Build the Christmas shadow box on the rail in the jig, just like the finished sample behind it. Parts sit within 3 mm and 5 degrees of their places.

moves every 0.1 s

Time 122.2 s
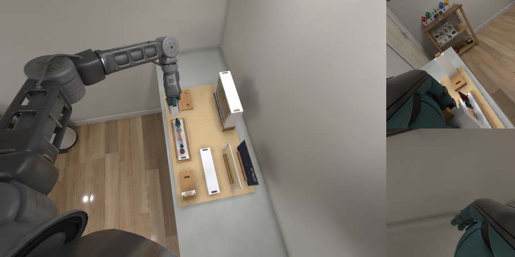C569 R569431238551464579482407469096t515488623i521606624m504606625r487607622e578547247 L473662349500600499482501598013t516468624i524439625m506440625r490457556e412589319 E529568

L501544502
L500534501
L500524500
L499512500
L500503500
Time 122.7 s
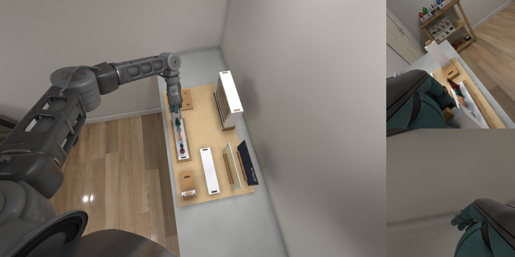C569 R569431238551465579482407469096t515488623i521606624m504606625r487607622e578546247 L474681350499600499482501598013t516468624i524439625m506440625r490457556e418596318 E529568

hold
hold
L500502500500501500500
L501505500500503500500
L501506500500503500500
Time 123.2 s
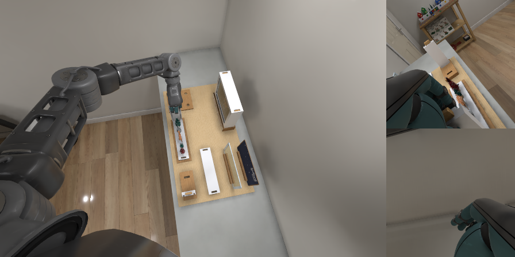C569 R569431238551464579482407469096t515488623i521606624m504606625r487607622e578546247 L474682350499600499484500599013t516468624i524439625m506440625r490457556e419597318 E529568

L501504500500502500500
L500502500
L500501500
hold
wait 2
L500500500
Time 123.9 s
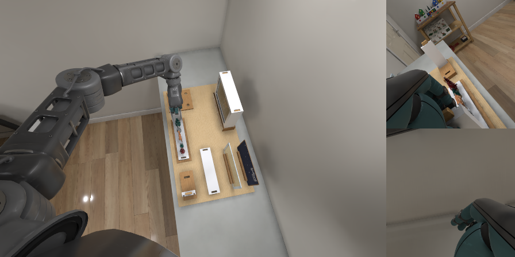C569 R569431238551464579482407469096t515488623i521606624m504606625r487607622e578546247 L474683350499600499486500599013t516468624i524439625m506440625r490457556e421598318 E529568

L500502500
L500504500
L501505500
L500505501
L500505501
